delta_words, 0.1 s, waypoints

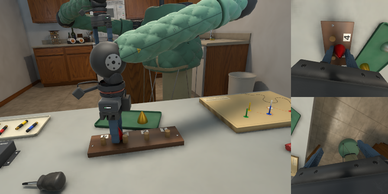R -213 41 935, 0 100 0, -71 0 70, 110. L -93 270 441, 0 100 0, 5 0 100, 37. Camera 1102, -2 35 94, 100 5 0

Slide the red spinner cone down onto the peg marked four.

R right 0 tipaway 0 L up 3 ccw 1 close 1
